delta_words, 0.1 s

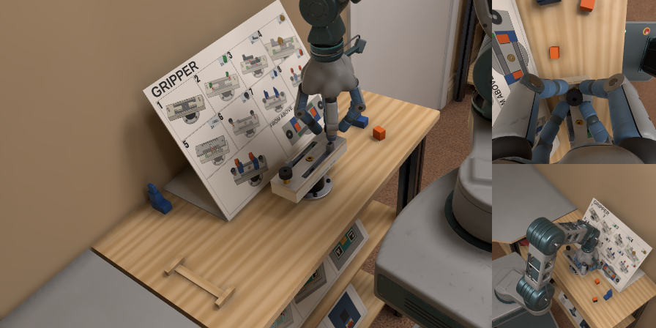R 83 616 831, 0 100 0, -3 0 -100, 31, tips 0 -25 157, 24 0 157, 0 25 157, -25 0 157. Base. Camera 722, -9 64 77, 99 14 0

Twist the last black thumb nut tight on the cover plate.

R up 1 near 1 ccw 28 close 6t500505500i496500500m500495500r505500500 B500500500
